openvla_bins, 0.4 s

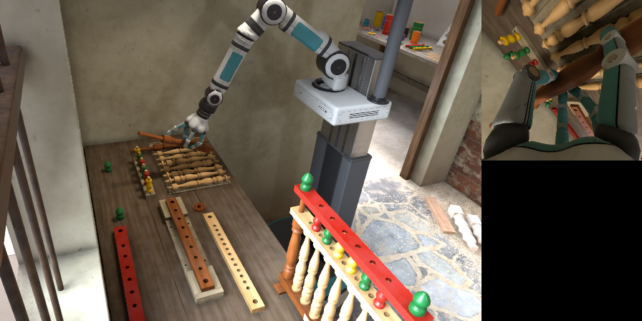R -240 -76 1717, -51 77 38, 44 61 -66, 26, tips 0 -24 147, 89 -30 145, 10 17 145, -9 16 145, -93 -30 144. Base. Camera 1004, 7 -85 -52

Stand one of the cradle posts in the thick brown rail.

152 163 62 111 98 142 17 128 129 127 128 128 128 130 127 129 126 127 129 128 128 128 128 128 128
